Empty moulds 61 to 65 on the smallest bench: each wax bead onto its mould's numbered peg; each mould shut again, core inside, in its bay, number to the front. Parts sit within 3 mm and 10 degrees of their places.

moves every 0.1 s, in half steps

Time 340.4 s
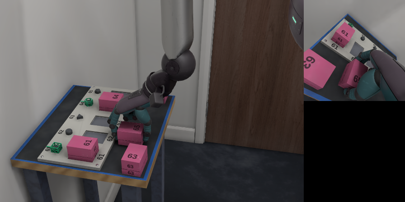C532 R485637432500600500403500522056t515511624i524581625m507581625r490540560l479540554e512499447

R476426608494500500500
R474430628494500500500
R472448635494500502500r499501498l500501498
R471470637494500502500
R470486635494500502500
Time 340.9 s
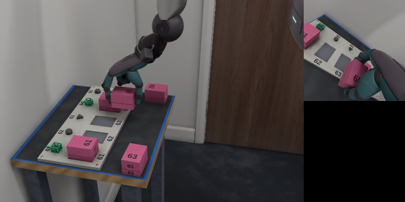C532 R479625457499600495403500522056t515511624i523581626m507581625r490541556l478541551e524488467

R470494635494500502500r500502499
R472502629
R476512616496500502500
R482530590
R489548558
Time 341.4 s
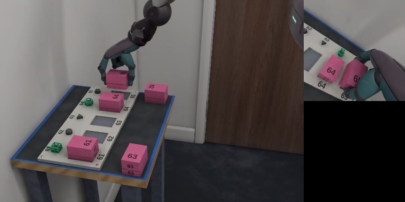C532 R473627484499600492402500522056t515511624i523581626m507581625r490543556l478542551e539495487

R495552528
R500544510
R500528500
R502514498
hold
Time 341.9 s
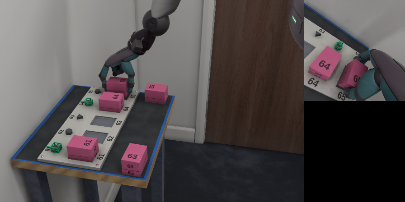C532 R472635487498600492402500522056t515511624i523581626m507581625r490543556l478542551e540505491

hold
hold
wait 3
R500498496t502513499m499493499
hold
hold
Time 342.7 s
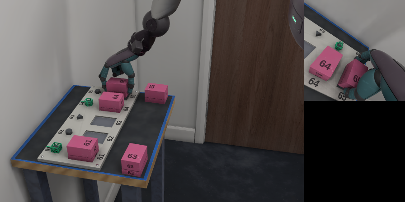C532 R472636487498600492402500522056t516511624i523581626m506581625r490543556l478542551e539505491

hold
R502496500
hold
R502498500
R502502500
R502506502
R502508502t500514499i500494499m500494499
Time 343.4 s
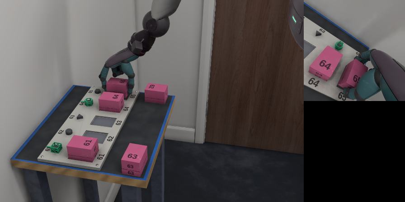C532 R472636487498600492402500522056t516511624i523581626m506581625r490543556l478542551e539505491

R502508500
R502506502
hold
R502500502504500500500
R500500498508500498500
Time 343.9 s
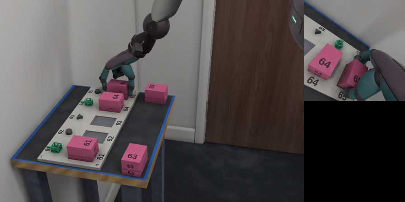C532 R472637488498600492402500522056t516511625i524581625m506581625r490543556l478542551e539507491

R500500494512500496500
R500500494514500496500
Rt499514499
R502500498
hold
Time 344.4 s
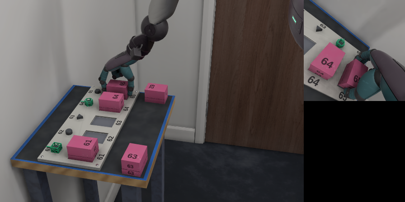C532 R472638487500600499402500522055t515511625i524581625m506581625r490543556l478542551e532504484

hold
R504500500t500507500i500497500m500497500
R506500498t501500500i500500501m500499500
Rt500498500i500502500m500502500
R504496498t500496500i500504500m500504500
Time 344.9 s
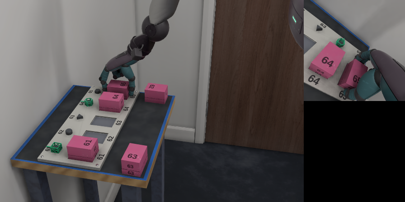C532 R473638487500600500402500522060t515509625i524583625m506583625r490543556l478542551e532504484

R500486498t500494500i500507500m500507500r500499502l500499501
R498476498t500496500m500507500r500496503l501497503
R498472498i500503500m500503500r500498506l501498505
R498476498t500504500i500496500m500495500r500499509l501499507
Ri500496500m500495500l500500506
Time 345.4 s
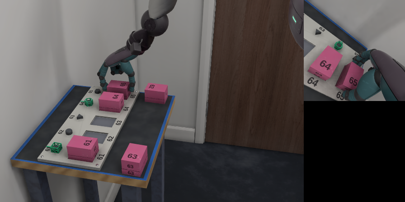C532 R472634487500600500402500522066t515506625i524587626m506587625r490540564l479539558e532500483

R500494500i500496500m500495500
Rt500499500i500496500m500495500
R502500500i500496500m500495500
Ri500496500m500495500
Rt500499500i500495500m500500499
Ri500495500m500501500
Rt500501500i500499500m500498500
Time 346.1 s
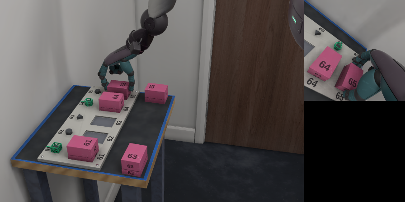C532 R472633487500600500402500522060t515506625i524580626m506581625r490540566l478539560e532500483

Rt500506500i500498500m500496500r500500498l501500499
Rt501511500i499496499m500494499r500500497l501500497
Rt501511500i499494499m500494499r500500497
R502498498t501511499i499493499m500493498r500500497l501500497
R502490498m500493499r500500497l501500497
R502480498r500500497
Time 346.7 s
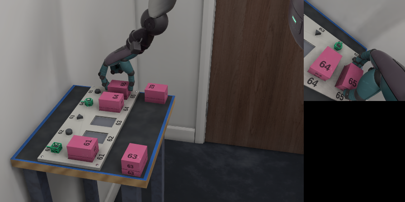C532 R472633487500600499402500522056t515508624i523579625m506579625r490540561l479539555e532500483

R500462500t500511500r500500497l500500498
R502450500
R506452496r500501497l500501498
R514466490
R536482475
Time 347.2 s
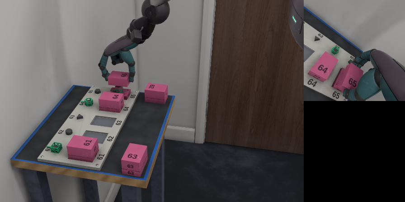C532 R473625486500600500402500522056t515508625i523579625m506579625r490541558l479540552e534492482

R561492459i500495500r499501499l500501499e502474490
R587496442e502474488
R603500432e500478488
R597508436r500501499l500501499e496492490
R579518447e492510496
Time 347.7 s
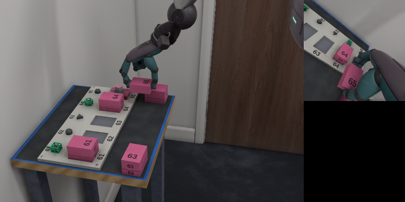C532 R491625474500600500402500522056t515508625i524579626m507579625r490542556l478542551e534487479

R551534467e486532502
R526550482e484550508
R508556494e484558508
R504556498e486558508
R502544500e490546506
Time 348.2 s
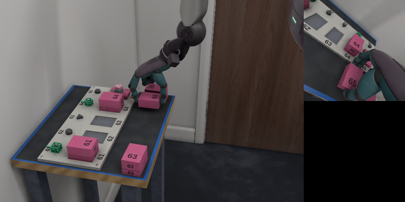C532 R496636471500600499402500522056t515508625i524579626m507579625r490542556l478542551e531496480

R502530500e494532504
R502516500e496518502
Re498508500
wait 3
R504500498t499508500i500496500m500496499r500501500
R506500498t500503500i500499500m500499500
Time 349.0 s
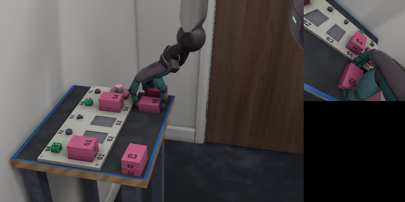C532 R496639471500600500402500522056t515508625i524579626m507579625r490542556l478542551e530500481

Rt500499500i500501500m500501500r500499500
R504496498t500497500i500503500m500503500r500499500
R504488498t500495500i500505500m500504500
R502476500t500494500i500509500m500509500r500500503l500498504
R502456500t500498500i500507500m500507500r500499504l500499503
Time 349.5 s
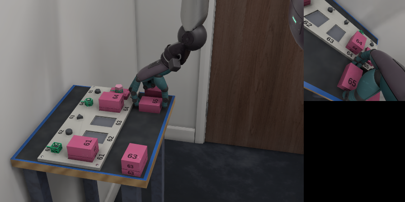C532 R497637471500600499402500522068t515503625i524586626m507585625r490542557l478541552e531499481

R498442502502502502500t500502500i500503500m500504500r500499507l501498506
R486446508502512502500
R470460519502524502500t500504500i500496500m500494500r500499505l501499505
R443478539502544500500t500511500i500490500m500488500r500500503
R421488555502560502500t500511500i500490500m500488500r500500502
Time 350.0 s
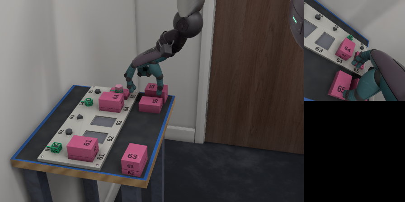C532 R492628474499600501406499534061t515508625i524584626m507583626r490540565l479539559e530490476

R407496562502572502500t500510500i500489500m500488500
R407498560502572504500t500510500i500487500m500489500
R423496547502558504500t500510500i500493500m500494500
R445496531502542504500t500502500m500499500e459516427
R470496517t500504499i499495499m500496499r500500499l500500499e477510456
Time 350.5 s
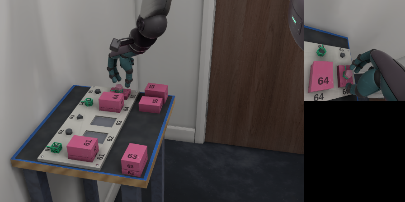C532 R474627486498600502431497572033t515522625i524570626m507569626r490540566l479539560e518491458

Rt500503500i500498500m500498500r499500500l500500499e490506482
Rt500504499i500497499m500498499r500500499
Rt500502500i500501500m500501500r500500501l500500501
hold
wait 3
R502500502
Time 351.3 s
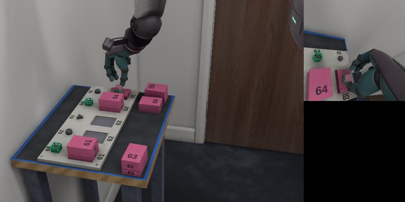C532 R473627487498600502434497575027t515526624i524568625m507568625r490540567l479539560e517492456

hold
R502500502500502500500
hold
R502498500
hold
hold
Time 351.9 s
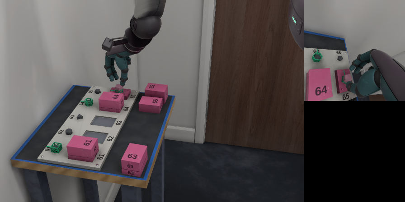C532 R473627487498600502435497576027t515526624i524568625m507568625r490540567l479539560e517492455

R504510500
R506520500500498500500
R504532500
R502534500
R502530500
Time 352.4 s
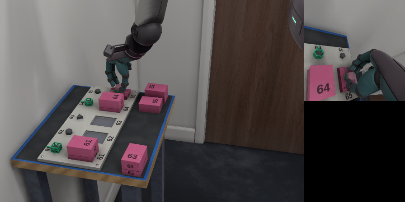C532 R473633487498600502434497575027t515526624i524568625m507568625r490540567l479539560e516496457

R502520500t500504500i500495500m500495500
hold
R500502502t500504500i500495500m500495500
Rt500504500i500495500m500495500
Rt500504500i500495500m500495500
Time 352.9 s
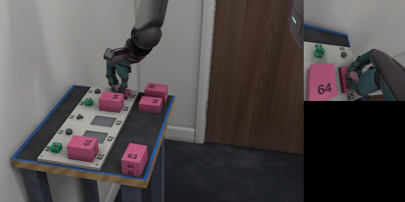C532 R473634487498600503434497575017t515530625i524562626m507561626r490540567l479539560e515499457

Rt500499500i500494500m500498500
Rt500503499i500498499r500500499
R502502500t501508497i499497498m499497498r500500498l500500498
Rt501511497m499496498r500500497l501500497
Ri499496499r500500497
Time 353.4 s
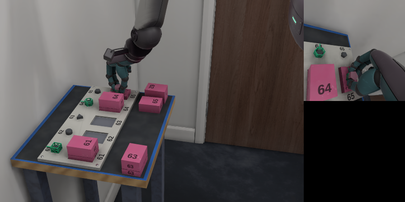C532 R473635487498600503434497575015t515531624i524560625m506560625r490540564l479539558e515499457

Rr500500497l501501497
Rr500500497
Rr500500497l500500498
R502496500r500500497l500500498
R502490500
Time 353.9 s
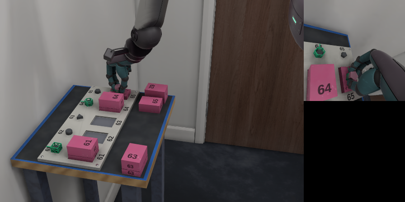C532 R473634487498600502434497575015t515531624i524560626m506560625r490540560l479540554e515499457

R502480500r500501497l500501498
R502468500
R502466500
R502474500t500508498r500501499l500501498
R492484502
